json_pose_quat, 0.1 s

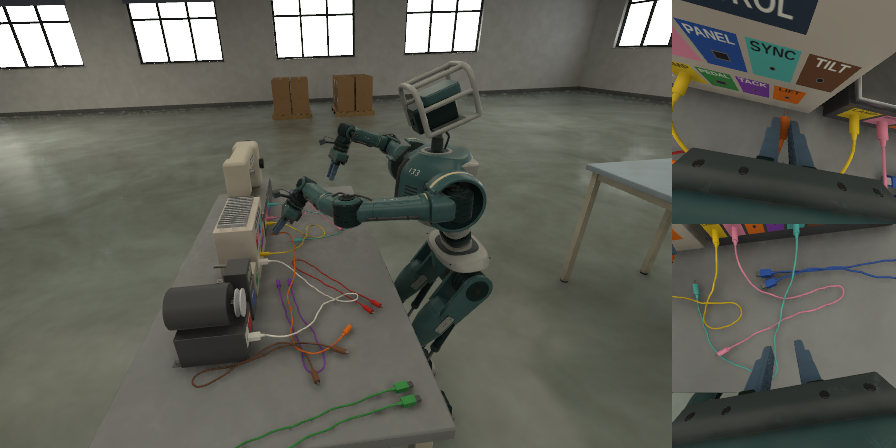R 356 -370 172, 37 7 -93, 17 -99 0, 29. L 595 -87 68, 61 1 -79, 1 -100 -1, 12. Base. Camera 481 1107 672, -9 -89 -45, -99 11 -3
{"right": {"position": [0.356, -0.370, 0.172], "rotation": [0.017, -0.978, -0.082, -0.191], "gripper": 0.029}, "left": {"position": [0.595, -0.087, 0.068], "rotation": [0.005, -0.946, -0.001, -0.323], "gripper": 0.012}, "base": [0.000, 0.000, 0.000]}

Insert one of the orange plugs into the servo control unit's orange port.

{"left": {"position": [0.597, -0.087, 0.068], "rotation": [0.004, -0.946, 0.000, -0.323], "gripper": 0.000}}
